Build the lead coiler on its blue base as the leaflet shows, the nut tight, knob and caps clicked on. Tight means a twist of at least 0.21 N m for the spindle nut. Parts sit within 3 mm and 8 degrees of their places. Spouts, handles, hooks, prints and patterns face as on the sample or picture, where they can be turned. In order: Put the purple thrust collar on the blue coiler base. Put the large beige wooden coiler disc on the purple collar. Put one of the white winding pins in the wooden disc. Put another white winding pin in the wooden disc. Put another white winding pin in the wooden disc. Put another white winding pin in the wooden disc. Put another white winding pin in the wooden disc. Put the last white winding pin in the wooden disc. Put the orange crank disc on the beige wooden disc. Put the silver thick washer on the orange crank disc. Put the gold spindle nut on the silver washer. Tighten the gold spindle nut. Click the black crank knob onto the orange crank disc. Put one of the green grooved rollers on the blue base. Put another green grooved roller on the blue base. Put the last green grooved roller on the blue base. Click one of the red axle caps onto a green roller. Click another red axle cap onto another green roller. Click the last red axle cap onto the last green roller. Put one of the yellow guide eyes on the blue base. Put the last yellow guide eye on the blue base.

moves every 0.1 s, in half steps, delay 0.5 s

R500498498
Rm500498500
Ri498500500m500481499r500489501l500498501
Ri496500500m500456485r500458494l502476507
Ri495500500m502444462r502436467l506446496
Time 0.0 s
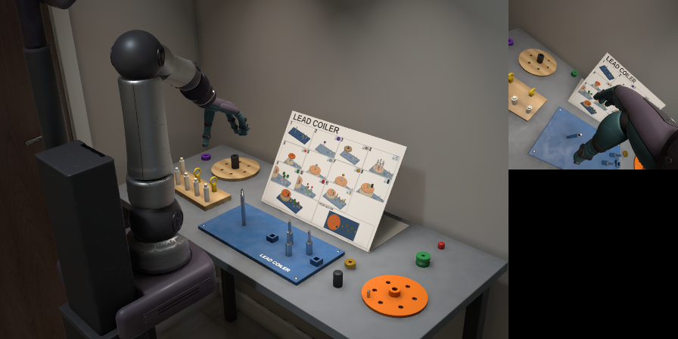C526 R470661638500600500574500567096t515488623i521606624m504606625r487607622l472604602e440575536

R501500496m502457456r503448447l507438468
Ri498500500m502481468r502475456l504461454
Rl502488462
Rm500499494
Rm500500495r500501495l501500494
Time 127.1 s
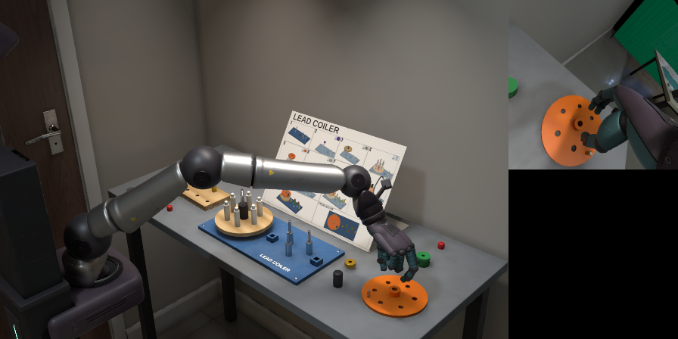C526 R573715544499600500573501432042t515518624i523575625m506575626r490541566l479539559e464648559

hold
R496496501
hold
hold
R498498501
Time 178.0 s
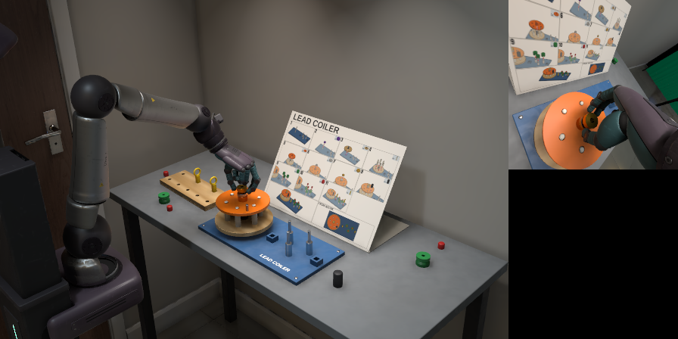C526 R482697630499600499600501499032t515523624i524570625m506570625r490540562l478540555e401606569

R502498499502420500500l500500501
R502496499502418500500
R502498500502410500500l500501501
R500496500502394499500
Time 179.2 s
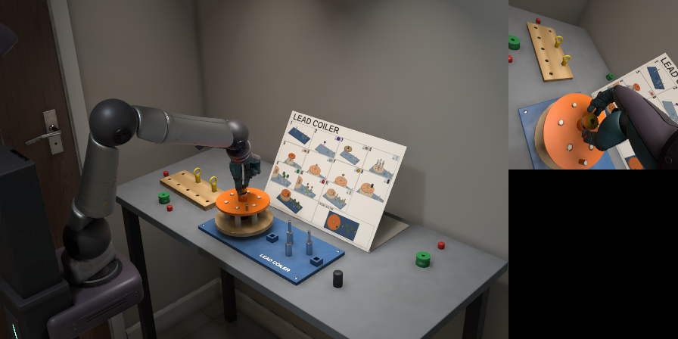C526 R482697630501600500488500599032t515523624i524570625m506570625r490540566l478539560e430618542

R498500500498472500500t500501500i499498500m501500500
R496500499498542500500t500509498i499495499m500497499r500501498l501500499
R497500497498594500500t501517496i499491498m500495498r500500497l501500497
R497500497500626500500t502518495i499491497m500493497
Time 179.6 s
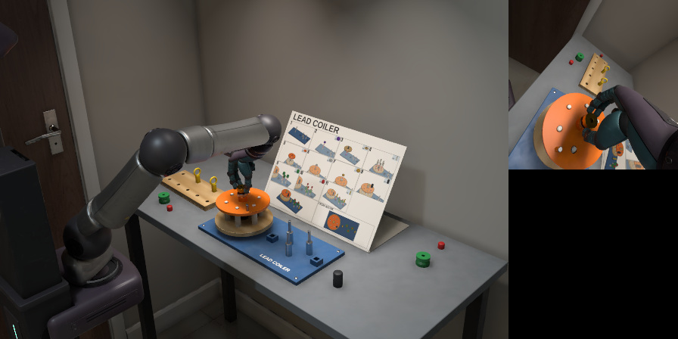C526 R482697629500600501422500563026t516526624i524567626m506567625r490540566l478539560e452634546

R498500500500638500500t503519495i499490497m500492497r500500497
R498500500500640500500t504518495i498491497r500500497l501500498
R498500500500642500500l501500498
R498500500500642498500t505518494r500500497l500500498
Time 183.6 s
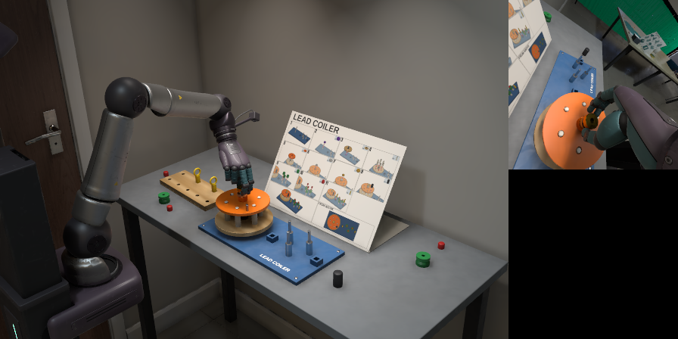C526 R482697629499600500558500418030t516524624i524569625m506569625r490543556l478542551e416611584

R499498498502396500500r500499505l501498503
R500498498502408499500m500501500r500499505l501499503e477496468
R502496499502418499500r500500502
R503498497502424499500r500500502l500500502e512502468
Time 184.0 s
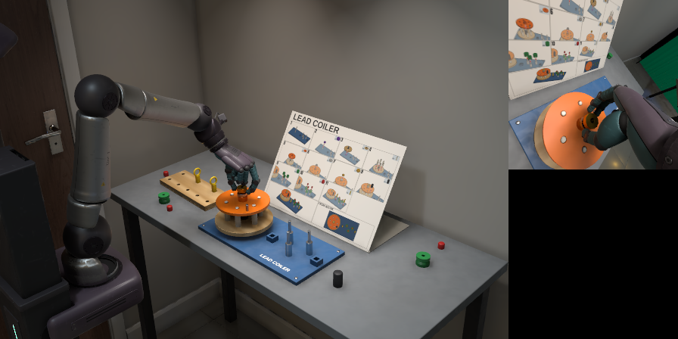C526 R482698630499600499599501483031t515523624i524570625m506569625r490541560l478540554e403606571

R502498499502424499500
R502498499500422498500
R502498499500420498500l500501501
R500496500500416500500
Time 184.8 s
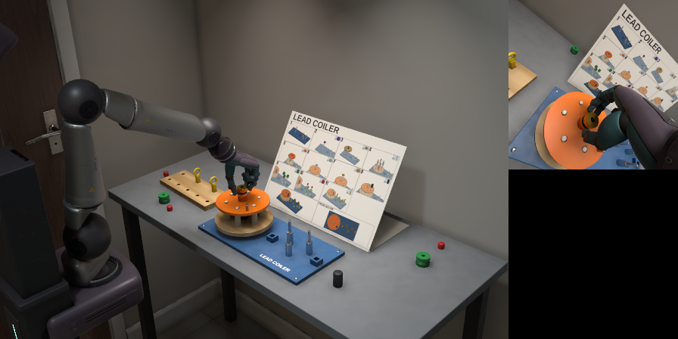C526 R482698629500600499564501577032t515523624i524570625m506570625r490540566l478539559e402606560

R501500496502360500500
R501502496500360500500t500505500i500495500m500496500
R499502498500360500500
R498502500498370500500i500495500
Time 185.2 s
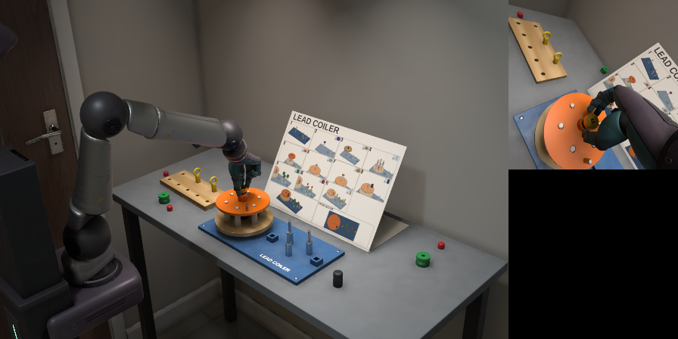C526 R482697630500600499503501600032t515523624i524570625m506570625r490540566l478539559e421612548

R498502500498408501500t499499500i499500500m500496501
R498502500498458501500t499501500i500499500m500500501
R498500500498528500500t500509498i499495499m500498499r500500499l501500499
R499500498498586500500t501517496i499491498m500495497r500500497l501500497
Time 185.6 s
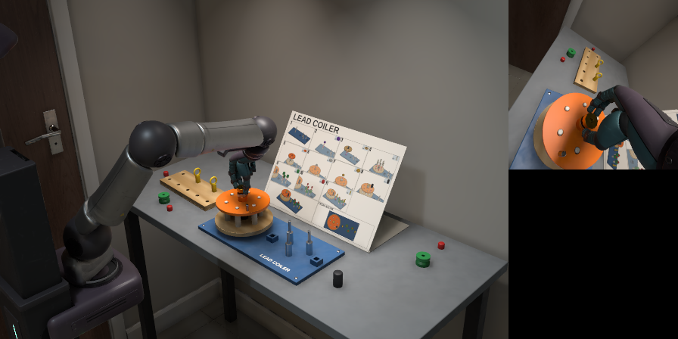C526 R482697629501600501438500578026t516526624i524567625m506568625r490540566l478539559e445628545

R497500497498622500500t502515496i499493498
R496500499500636500500t502515496i499492498m500494498r500500497
R498500500500640500500t504516496i499491498m500493498r500500497l501500498
R498500500500642500500t504518495i499490497m500492497l501501498
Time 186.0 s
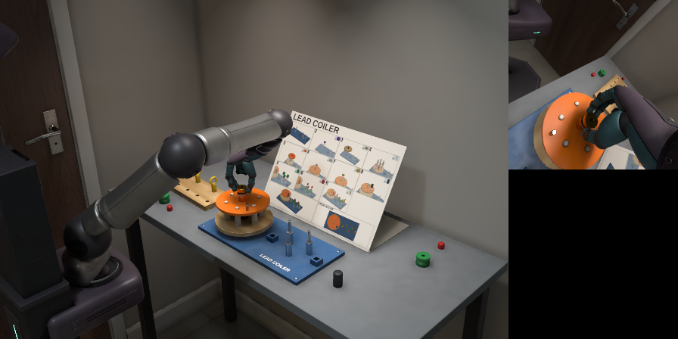C526 R482697630500600501415500552025t515526624i524566626m506566626r490540566l478539559e453634550

R498500500500642498500t505520494i498489497m499491497r500500497l500500498
R498500500500636498500r500500497l500500498
R499500498500620498500i498490497l500500498
R499500498500602498500r500501497l500501498
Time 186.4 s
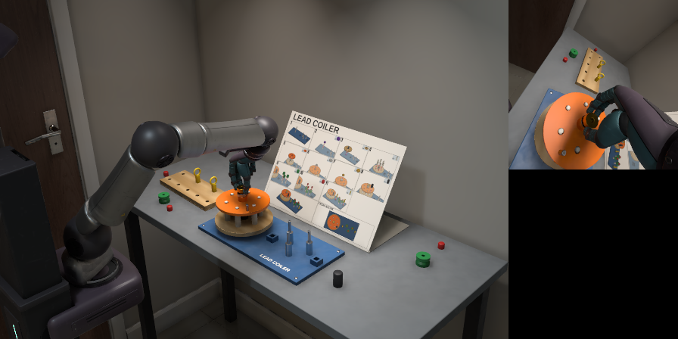C526 R482697629500600499470501595023t514528624i524565625m506566625r490540562l479539556e435621544

R499500498500588498500
R498500500500582498500
R498500500500578498500r500501499l500501499
R498500500500576498500
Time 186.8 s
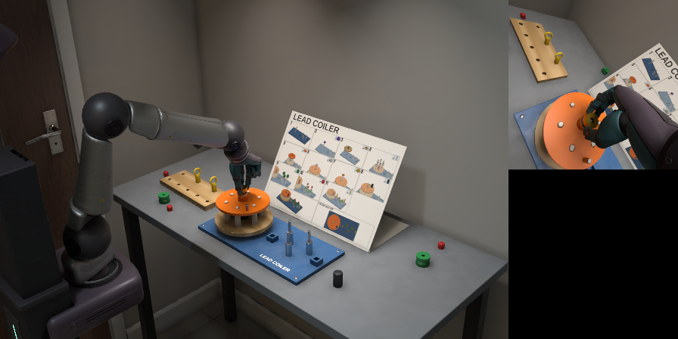C526 R482698629499600499552501586022t515528624i524565625m505565625r490540559l479540553e410608555

R498500500500576500500e487498530
R498500500498584500500r499502499
R500498500498594500500
R500498500499606498500
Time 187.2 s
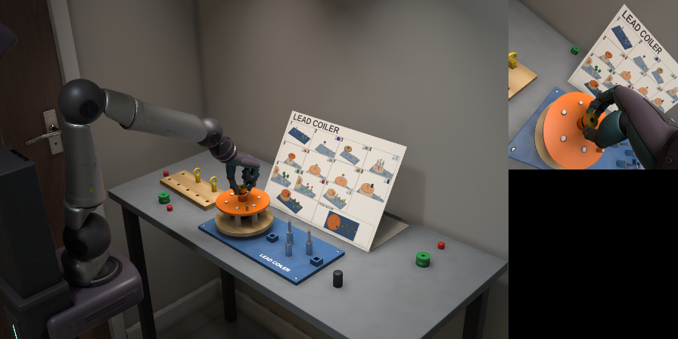C526 R482698629499600500582501557022t515528624i524565625m505565625r490541557l478541552e399605564

R500498500499618498500
R500500500499630498500e568520571
R500500500499636498500
R500500500496640499500
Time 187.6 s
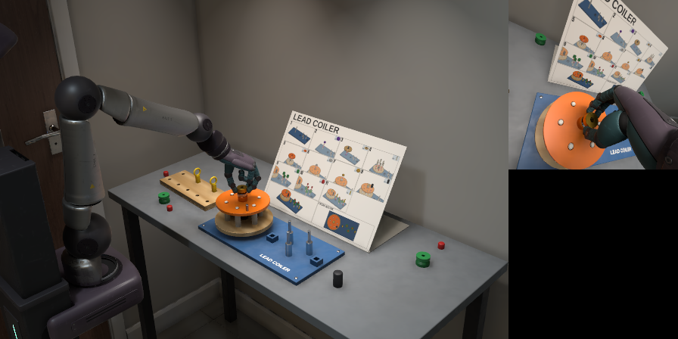C526 R482698629498600500600502508022t515528624i524565626m505565625r490543556l478542551e398605568

R500498498498640500500
R500500498498642501500
R500500498498640501500
R500500498498628501500
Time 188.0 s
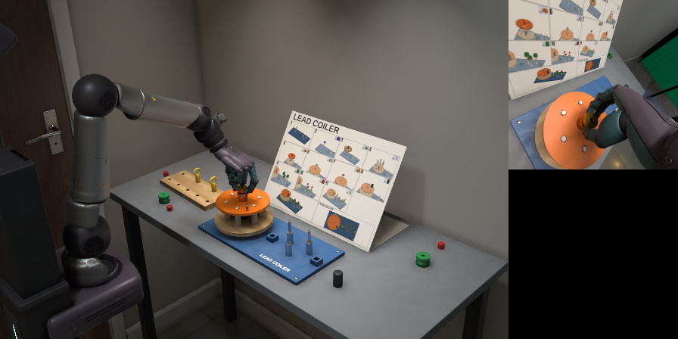C526 R482698629499600501580501439022t515528624i524565625m505565625r490543556l478542551e408608578

R500498498498586501500
hold
R499498498500516500500
R499498498500504500500
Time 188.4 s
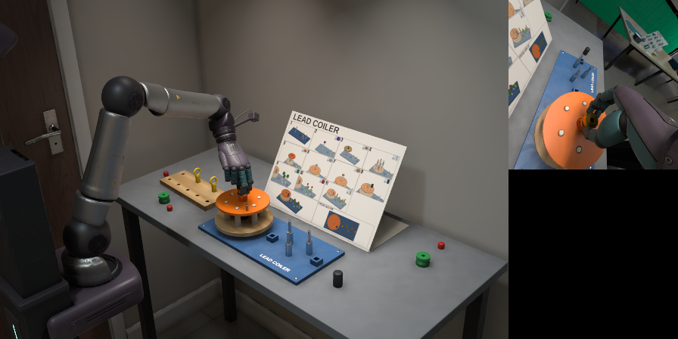C526 R482698630500600501522501402022t515528624i524565625m505565625r490543556l478542551e420615592

Rt503519494m501493497
Rt502512497i499493498m501496498
Rt501506499i499497499m500498499
R500498498500496500500t500499500i500501500m499500500
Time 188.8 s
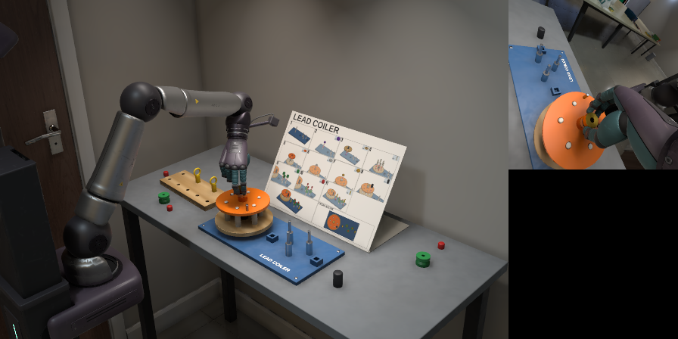C526 R482698630500600500484500401022t515528624i524565625m505565625r490543556l478542551e425619597

R501498496500466500500t500498500i500502500m499502500e489488485
R500500498500422500500t500496500i500504500m499504500
R499500498500386500500
R499498498500368500500m500502500
R499498498500362500500r500499502l500500501
R499498498500362498500m501500500r500498504
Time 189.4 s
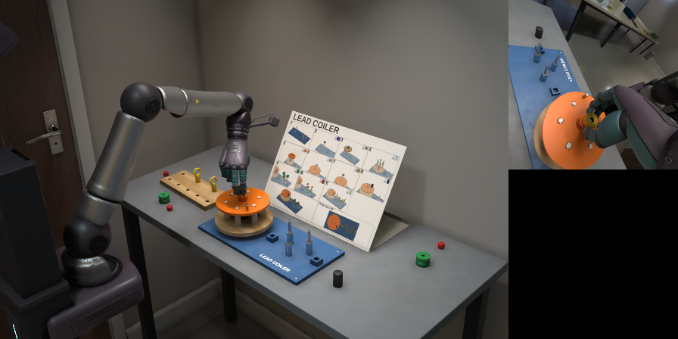C526 R482698630500600500488500401026t515526625i524567626m505566625r490543556l478542551e425619596

R498498500500362498500m501501500r500499503l501498505
R496498499500362498500r500499506l500499503
R496498499500368500500l501497504
R499498498500380500500r500500504l501498503
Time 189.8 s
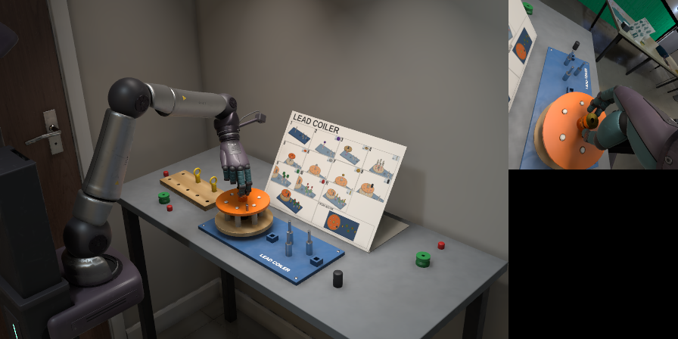C526 R482698629499600500553501415032t515523625i524570626m505569625r490543556l478542551e415612587

R499498498502392500500r500500502l501499504e460492452
R500498498502404499500r500500502
R501498496502416499500e491498467
R502498499502422499500
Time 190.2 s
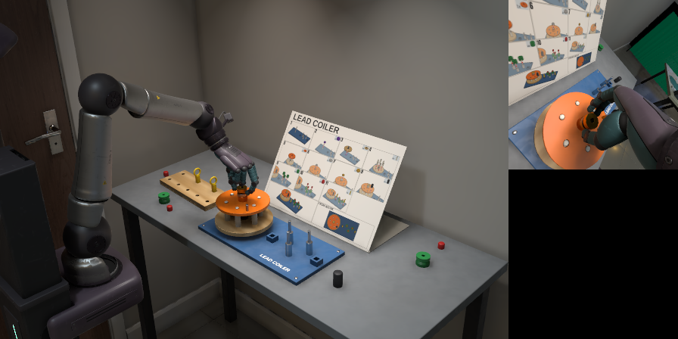C526 R482698630499600499598501478032t515523625i524570626m506570625r490541562l478540556e402606574

R503498497502426499500r500499501e520502466
R502498499502424499500
R502496499502424499500
R500496498502420500500
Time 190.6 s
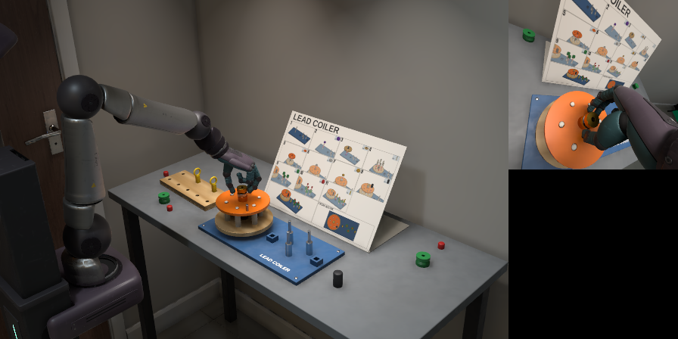C526 R482698630499600499595502530032t515523625i524570626m506570625r490541565l479539559e397605567

R500498498502408500500
R500498498502388500500
R500498498502372500500
R500498498502364500500
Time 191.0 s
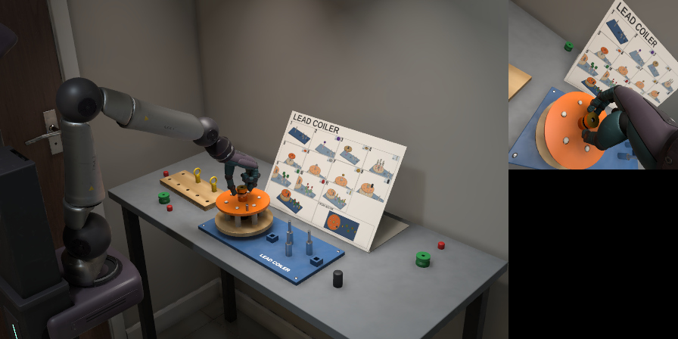C526 R482698629500600499571501571032t515523625i524570626m506570625r490540566l479539560e402605561

R500498498502362500500
R500500498500360500500t500503500i500497500m500498500
R500502498500360500500t500506500i500495500m500496500
R499502498500362500500i500495500
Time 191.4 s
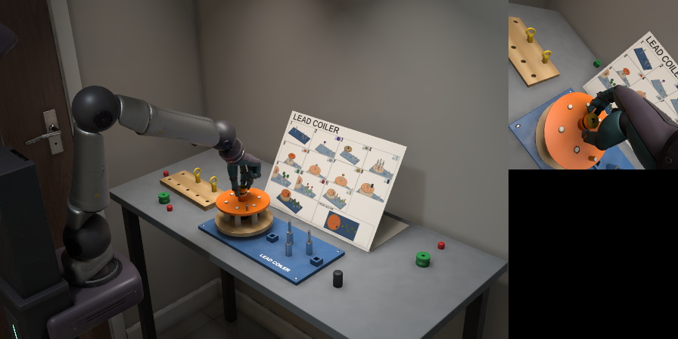C526 R482698630500600499520501598032t515523625i524570626m506570625r490540566l479539560e418611550

R499502498500392500500t500502500i500494500m500496500
R498502500498434500500t499500500i500499500m500496501
R499502498498502500500t499504499i499498499m501500500
R499502498498566500500t501516496i499493498m500496498r500501498l500501499
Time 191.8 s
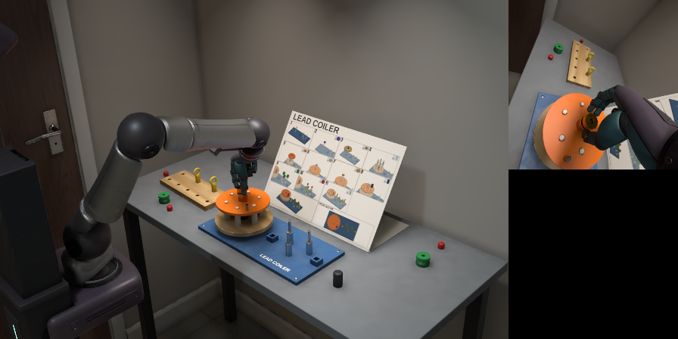C526 R482697630500600500452500588030t515524625i524569626m506569625r490540566l479539560e442626546

R499500498498612500500t502526491i498488496m500491495r500500497l501500497
R498500500500632500500t504530489i498485495m499487494
R498498500500638500500t505528490r500500497l501500497
R498498500500640500500i498485495r500500497
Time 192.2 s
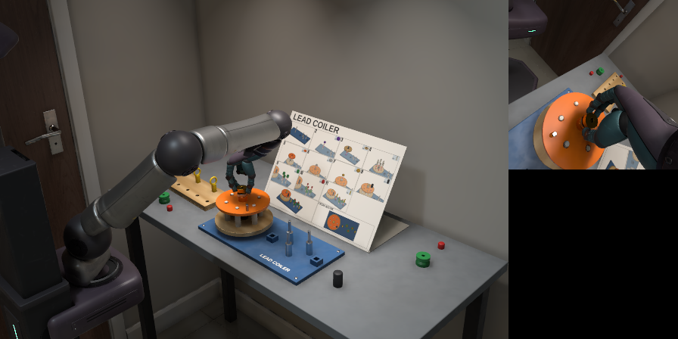C526 R482697630500600501413500549025t515525625i524566626m506565626r490540566l479539560e453634551

R498500500500642500500l501500498
R498500500500640498500r500500497l500500498
R498500500500626498500
R498500500500606498500r500501497l500500498
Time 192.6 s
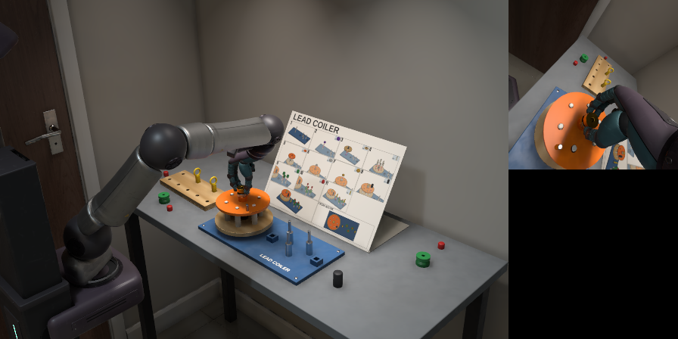C526 R482698629500600500463500593022t514529624i524565625m506565625r490540563l479539557e437621545

R498500500500590498500
R499500498500582498500t506529489r500501498l500501498
R498498500500578498500
R498498500500576500500
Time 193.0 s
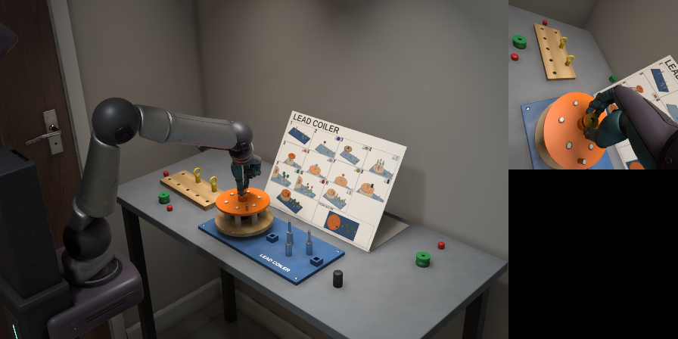C526 R482698629499600499540501592022t514528624i525564625m506565624r490540560l479539554e412608554

R498498500500574500500i497485495r500501499l500501499e481498528
R500500500500578500500
R500498500499588498500e506502534
R500498500499598498500r499501499l500501500
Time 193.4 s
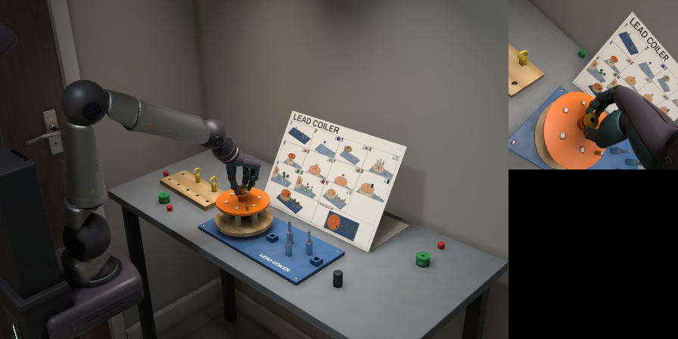C526 R482698629499600500579501561021t515529624i525565625m506565624r490541557l478540552e399605563

R500498500497612497500
R500498498498624500500
R500498498498634500500
R500498498498638500500
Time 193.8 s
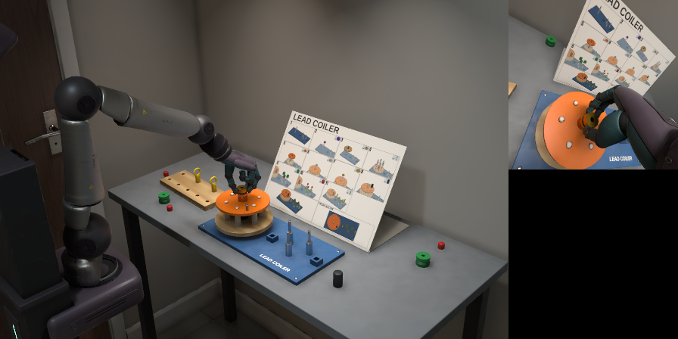C526 R482698629498600501598501522021t515529624i525565625m506565624r490542557l478541551e398605568

R500498498496640499500
R500498498496640501500t507528489r500501500
R500498498498642501500
R500498498498640501500
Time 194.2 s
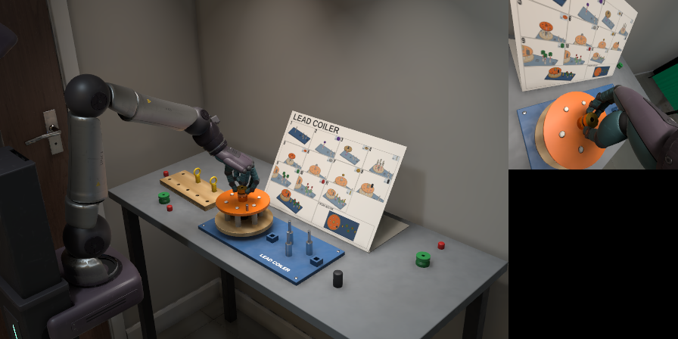C526 R482698629499600501594501465022t515529624i525565625m506565624r489542556l478542551e406607577

R500498498498608501500
R499498498498564501500
R499498496500526502500t509528489i496484495
hold
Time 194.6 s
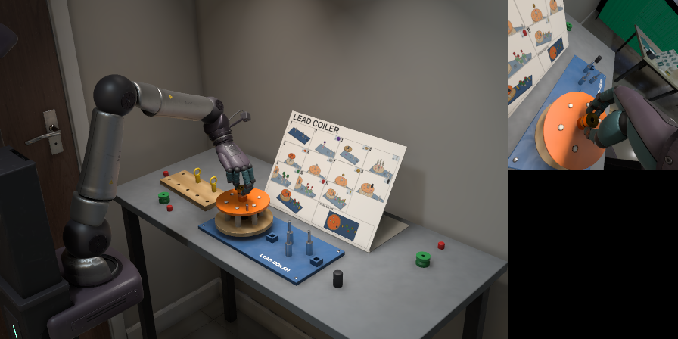C526 R482698630500600501532501405021t514529624i525564625m506565624r490543556l478542551e418614591

hold
Rt511529489
Rt508519494i498490497m500492497
Rt502505499i500498499m500498499
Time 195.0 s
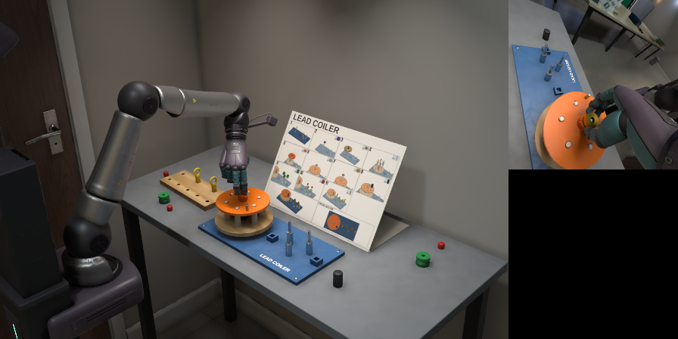C526 R482698630500600500485500401021t513529624i525564625m506565624r490543556l478542551e425619598

R499498498500484500500t500499500i500502500m500502500
R499498498500444500500t500497500i500504500m500504500
R499498498500404500500t500496500i500505500m500505500e457464457
R499498498500374500500
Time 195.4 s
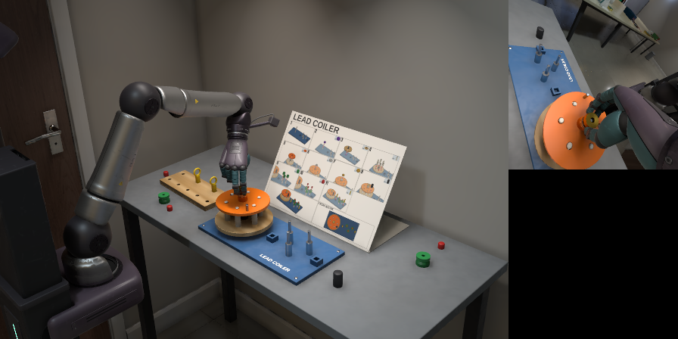C526 R482698630500600500484500401022t513528624i524564625m506565624r490543556l478542551e425619598

R499498498500364500500i500502500m500499500
R498498500500360500500t501499500m500499500r500500503l500500502
R498498500500360500500t503506500i499495500m501497501r500497510l501497508
R499498498500360500500m501497501l501497508
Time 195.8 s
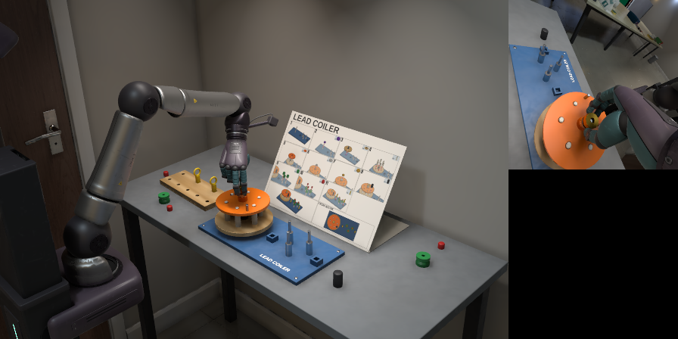C526 R482698630500600500508500400029t513525624i524568625m506569624r490543556l478542551e421617595

R499498498500372498500i499495500m500496501
R499498498500410498500t500499500i500499500m500495500
Rm500497500
R500498500500488498500t500510498i499494499m500497499r500500499
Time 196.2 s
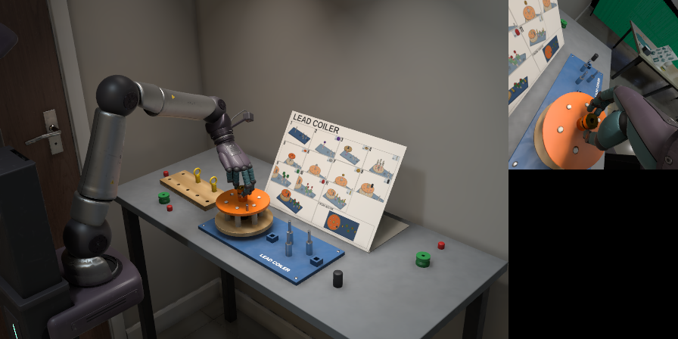C526 R482698629499600500576501435030t513524624i524569625m506569625r490542560l478541554e410609582

R500498500500518500500t501520494i499490497m500493496r500500497l501500498
R498498500500562500500t502524492i498488496m499490495
R500498500502602500500t503525492i498486496m499488495r500500497l501501497
R500498498500628500500t505527490i498485495m499487494r500500497l501501497
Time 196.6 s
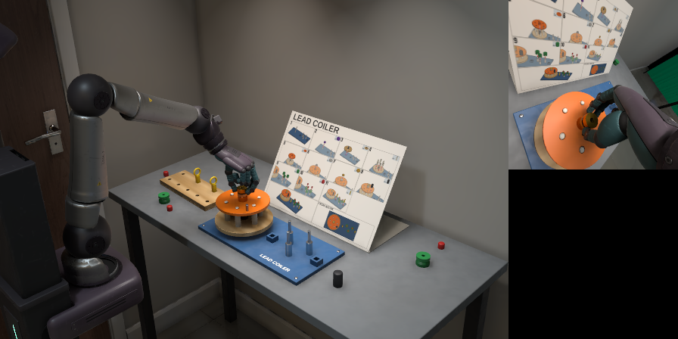C526 R482698629499600499599500486026t516525625i524567626m506565626r490540566l478539559e401606572

R500498498500624500500m500486494
R499498498498586500500t511527490i497488496r500500497l500500498
R499498498498546500500t514527491r500501497l500500498e531514526
hold
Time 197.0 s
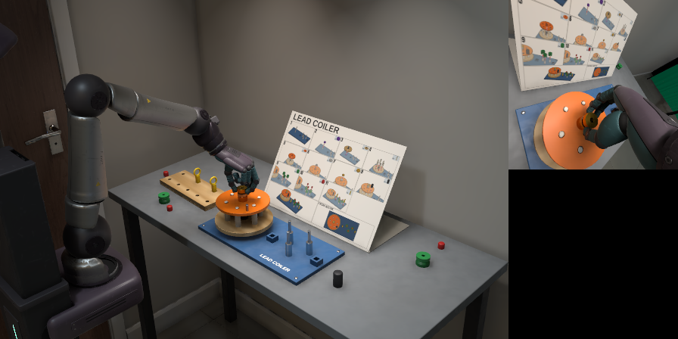C526 R482698630499600500593501463022t512528624i524565625m506565625r490540563l479539557e404607576

Rt517527490i497487495r500501497l500501498
hold
Rt516524492i497487496m499488495
Rt507511498i498494499m499494498r500501500
